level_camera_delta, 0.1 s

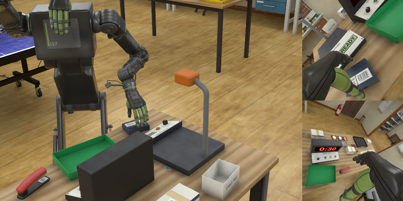R -345 437 1545, 0 100 0, 4 0 -100, 96, tips 15 -12 123, 21 106 124, 4 106 125, -13 107 122, -28 104 102. L -117 945 1700, -1 100 -1, -47 1 88, 93, tips 15 6 125, 21 -101 126, 4 -103 126, -12 -103 122, -28 -102 104. Camera 1748, -2 45 90, 100 4 0

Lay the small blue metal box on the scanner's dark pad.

R500500500500500500500 L501519500500500500489t500496501i500503501m500502500r500500500l500500500
